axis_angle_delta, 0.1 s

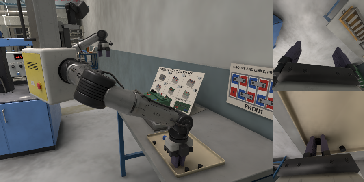R 142 -725 18, 0 0 -100, 88 -48 0, 16. L 548 232 368, 0 0 -100, 0 -100 0, 94. Base. Camera -394 -1016 477, 70 66 -27, 68 -74 -3

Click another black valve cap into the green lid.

right position: 0.0 0.0 0.8; gripper: 0.9
base: 0.0 0.0 0.0
